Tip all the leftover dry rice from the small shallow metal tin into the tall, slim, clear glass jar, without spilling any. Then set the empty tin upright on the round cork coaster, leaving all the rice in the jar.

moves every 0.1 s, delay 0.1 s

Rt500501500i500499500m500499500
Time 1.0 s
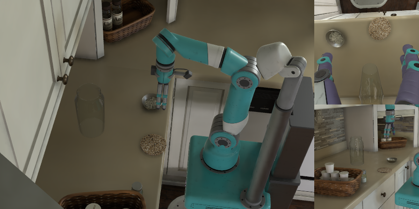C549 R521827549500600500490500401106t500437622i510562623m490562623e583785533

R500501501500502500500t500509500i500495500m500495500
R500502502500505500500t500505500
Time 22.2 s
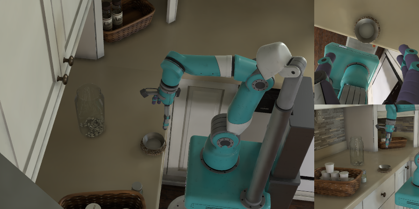C549 R519840537485599496475500597100t500442622i510556623m490557623e593786533

hold
hold
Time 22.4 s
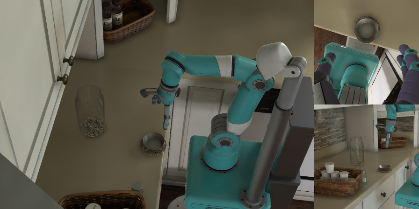C549 R519840537485599496475500597100t500442622i510556623m490557623e593786533

hold
hold
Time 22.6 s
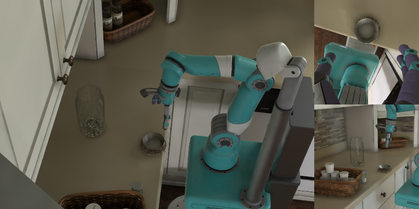C549 R519840537485599496475500597100t500442622i510556623m490557623e593786533

hold
hold
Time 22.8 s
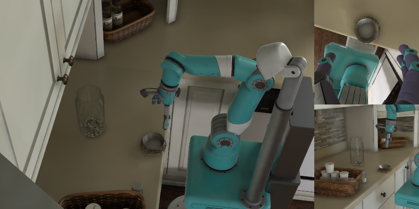C549 R519840537485599496475500597100t500442622i510556623m490557623e593786533

done
